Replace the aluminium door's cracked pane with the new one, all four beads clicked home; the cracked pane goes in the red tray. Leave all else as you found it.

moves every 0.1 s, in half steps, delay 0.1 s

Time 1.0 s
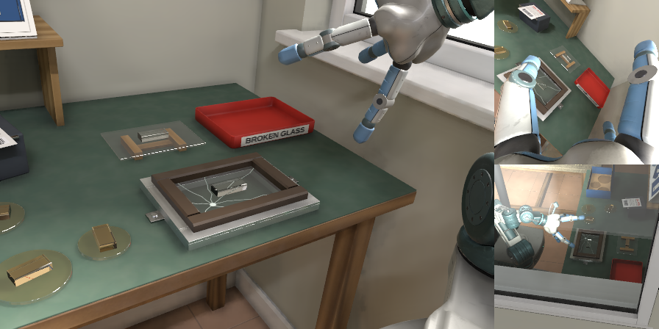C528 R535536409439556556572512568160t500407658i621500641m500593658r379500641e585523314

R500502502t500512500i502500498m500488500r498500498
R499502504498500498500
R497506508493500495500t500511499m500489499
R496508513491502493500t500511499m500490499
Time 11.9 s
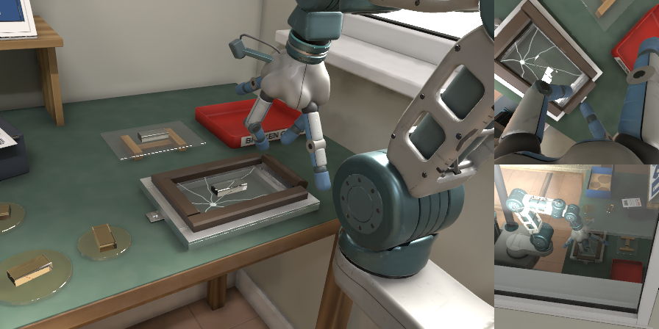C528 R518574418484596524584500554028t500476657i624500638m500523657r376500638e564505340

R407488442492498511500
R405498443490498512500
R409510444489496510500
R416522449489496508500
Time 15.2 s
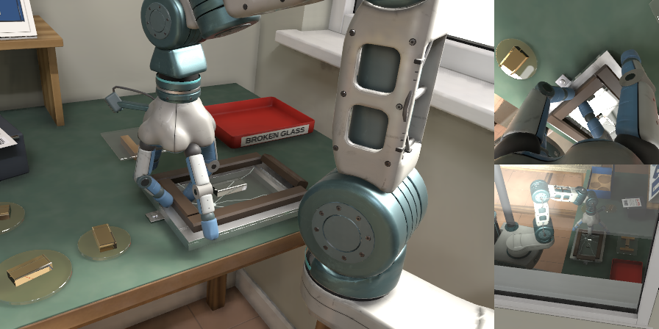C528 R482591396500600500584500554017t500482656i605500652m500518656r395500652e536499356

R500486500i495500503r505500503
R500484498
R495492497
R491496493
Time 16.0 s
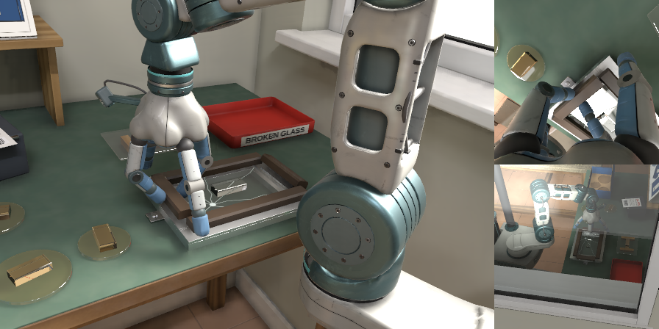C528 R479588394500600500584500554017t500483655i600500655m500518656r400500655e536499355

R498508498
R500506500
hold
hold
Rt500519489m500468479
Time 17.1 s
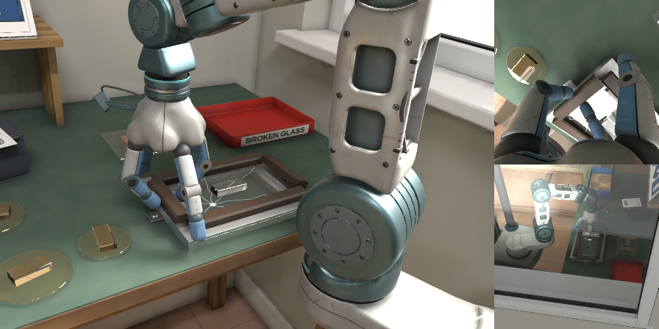C528 R479590393500600500584500554028t500476656i602500654m500524657r398500654e535499356

Rt500496501i516500489r484500489
Ri511500491r489500491
Ri506500495r494500495
Ri506500494r494500495
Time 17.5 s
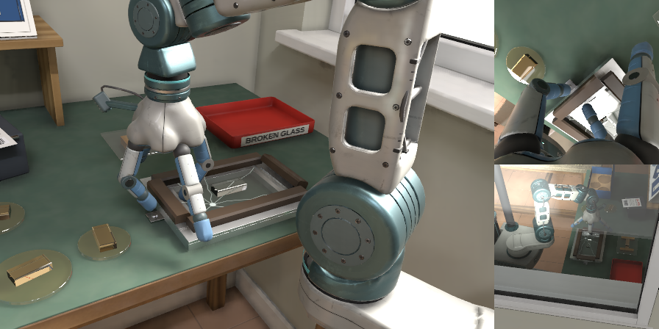C528 R479590393500600500584500554036t500472657i619500642m500528657r381500642e535499356

hold
Ri503500497r497500497
Rr498500498
R500496500t500502499m500497499
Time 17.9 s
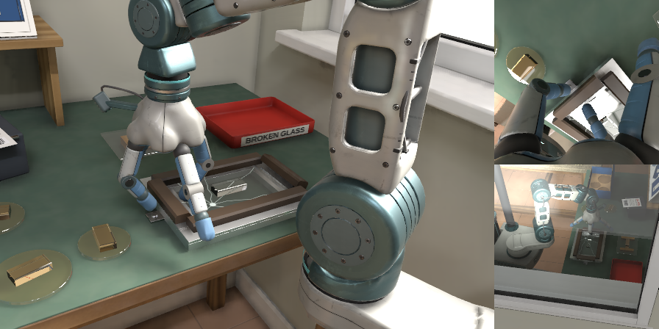C528 R479590393500600500584500554036t500472657i623500638m500528657r377500639e535499356

R500486500t500511495i498500502m500483492r502500501
R502476500503498504500t500503499i500500501m500494498r500500499
R502466500505494509500t500511495i497500503m500482491r503500503
R506464499510488513500t500497502i501500499m500503502r499500499
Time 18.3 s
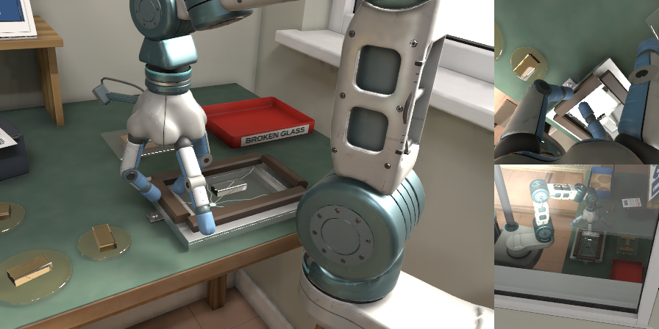C528 R479585393497600502583502556018t500480654i623500639m500517653r378500639e538499354

R510464499514480516500t500508496i497500503m500488494r502500502
R514468498519474518500t500496503i501500499m500505504r499500499
R520470497518472516500t500506497i496500503m500490496r503500502
R524476499518470512500t500496503i501500499m500506504r499500499
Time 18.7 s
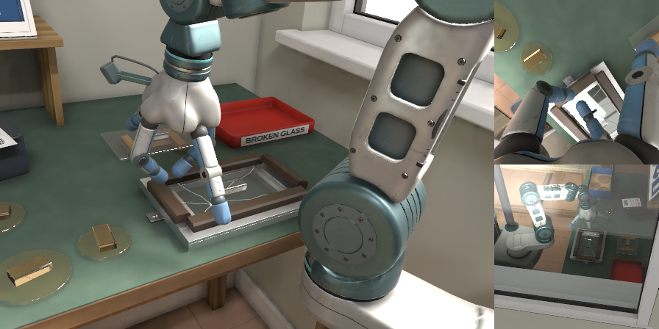C528 R481578393484598512572503569011t500482654i621500641m500512652r378500640e551500347

R526480500517468508500t500494504i503500497m500512506r498500498e560518481
R528484500514466502500
R530488500514464498500t500496502r498500498
R530492498513464494500
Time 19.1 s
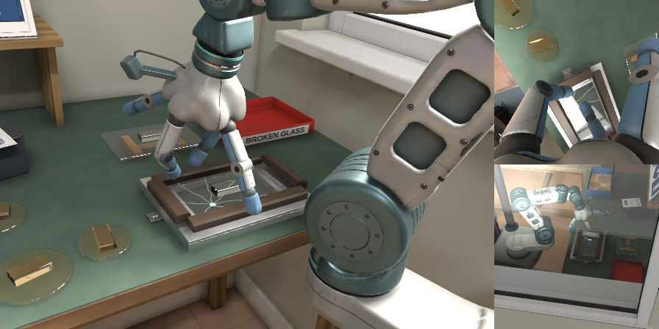C528 R487575394477595518552497585027t500476658i624500638m500523657r377500638e562504343

R532494499513466492500
R530496500511466490500
R530498500509466491500
R528500500508466489500
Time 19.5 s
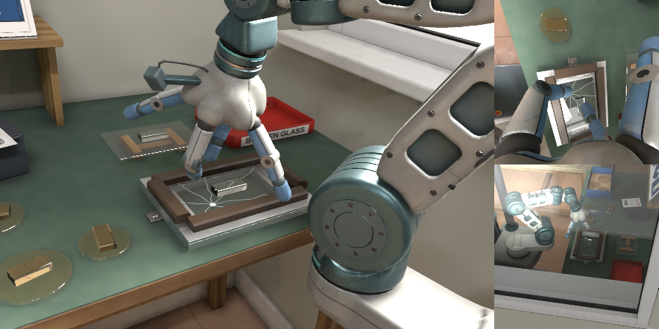C528 R492574393477595520532488594028t500476658i624500638m500524658r376500638e567506341

R530500500510464488500
R528502500510464488500
R530502500508466489500
R530506500506466487500
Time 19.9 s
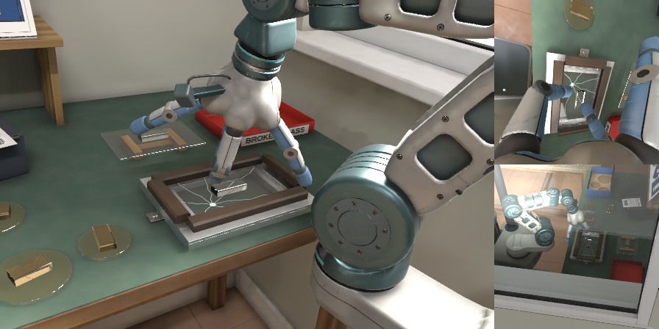C528 R500574394479595522502478598028t500476658i624500638m500524658r376500638e574509340

R528506500506466485500
R529510502502466484500
R529514502499466482500
R527518502495468482500
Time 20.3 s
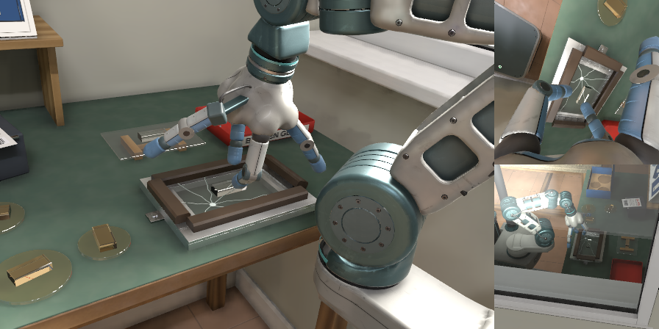C528 R506576394484597519475477594028t500476658i624500638m500524658r376500638e575510341

R522524501491468481500
R518528501487470482500
R512532502483472482500
R506534501482478484500
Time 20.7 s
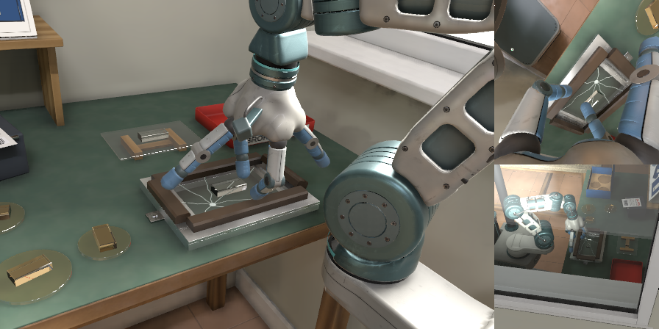C528 R510582394494599508453490587028t500476658i624500638m500524658r376500638e571505346

R502534502484486488500
R502530502489492493500
R502526502
R500520500
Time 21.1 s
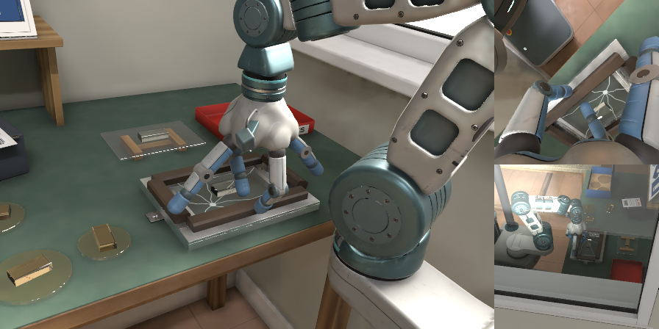C528 R511589394500600500446500584028t500476658i624500638m500524658r376500638e564502351

R500516500
R500510500
R500504500
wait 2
Rt500504500m500495500
hold
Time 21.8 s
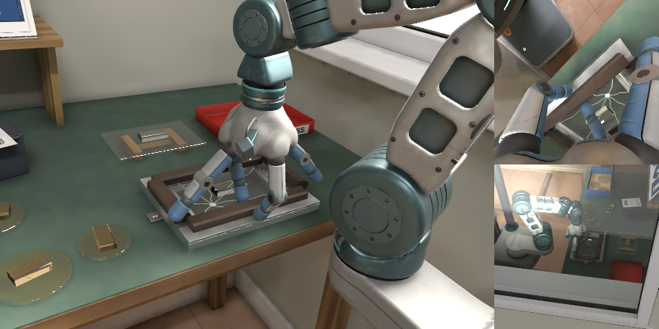C528 R510590394500600500446500584028t500476657i624500638m500524658r376500638e564502352

Rt500504500m500495500
Rt500504501m500499500
Rt500505498i499500501m500491496r501500501
Rt500515491i495500504m500474485r503500503
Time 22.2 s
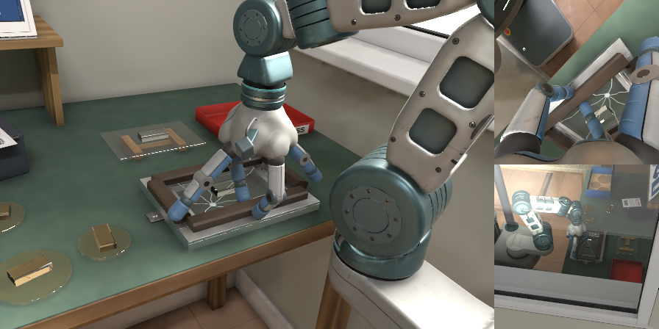C528 R510590394500600500446500584021t500480658i624500638m500521658r376500638e564502351

Rt500524484i493500506m500460472r505500505
Rt500525483i493500506m500460470r507500505
Rt500526484i493500505m500460470r507500505
Rt500525484i493500505r507500505
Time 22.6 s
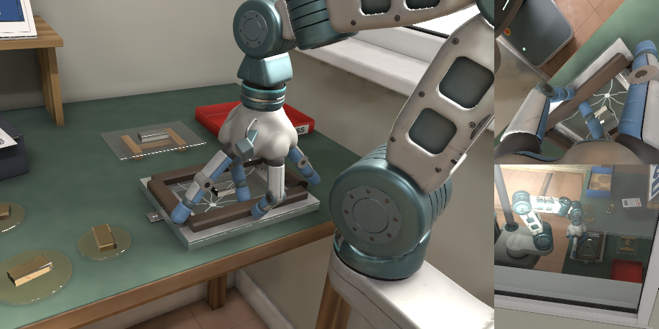C528 R510591394500600500446500584017t500482656i618500643m500518657r382500643e564502351

Ri493500505r507500505
Ri493500505r507500505
Ri493500505r507500505
Ri493500504r507500504
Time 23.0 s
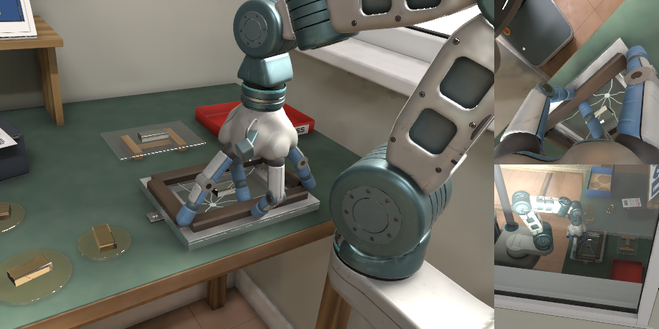C528 R510591394500600500446500584017t500482656i610500648m500518657r389500648e564502351

R500498500i493500504r507500504
R500494500
R500488500
R500484500
R503486495
